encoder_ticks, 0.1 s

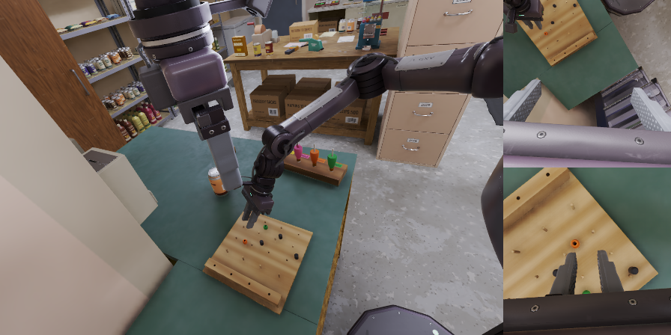R joints 76 34 -100 78 -40 -4 -98, 618 -92 81, 33 37 -87, 74 -67 0, 25. L joints 159 1 -146 82 -53 75 -155, 505 87 513, 0 0 -100, -71 71 0, 110. Torso joints 832. Base. Camera 348 277 677, 38 -66 -64, -91 -37 -17
2913,2437,912,2930,1590,2001,935,25,3862,2057,384,2983,1449,2902,287,110,832,0,0,2048

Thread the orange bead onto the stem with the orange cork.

2890,2369,909,2872,1607,1984,943,25,3862,2057,385,2983,1449,2902,288,110,832,0,0,2048
